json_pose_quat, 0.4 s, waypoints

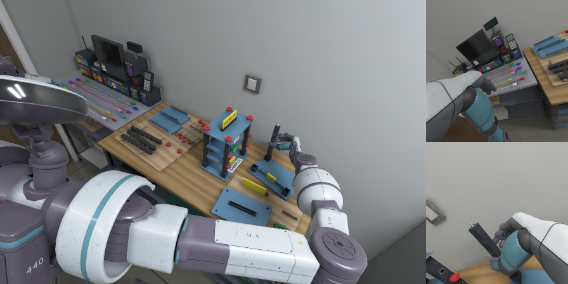R 773 -570 149, 47 77 -43, 85 -52 1, 33, tips 21 31 153, 34 84 154, 9 85 154. L 599 550 242, -1 0 -100, -100 0 1, 119, tips 21 14 152, 30 -130 154, 6 -130 154. Base. Camera -126 -452 890, 72 16 -67, 26 -96 5
{"right": {"position": [0.773, -0.570, 0.149], "rotation": [0.256, -0.736, -0.418, -0.468], "gripper": 0.033, "thumb": [0.021, 0.031, 0.153], "index": [0.034, 0.084, 0.154], "middle": [0.009, 0.085, 0.154]}, "left": {"position": [0.599, 0.550, 0.242], "rotation": [0.003, 0.708, -0.706, -0.004], "gripper": 0.119, "thumb": [0.021, 0.014, 0.152], "index": [0.030, -0.130, 0.154], "middle": [0.006, -0.130, 0.154]}, "base": [0.000, 0.000, 0.000]}

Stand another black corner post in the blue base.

{"right": {"position": [0.750, -0.597, 0.161], "rotation": [0.262, -0.733, -0.423, -0.465], "gripper": 0.032, "thumb": [0.021, 0.032, 0.153], "middle": [0.009, 0.084, 0.154]}}
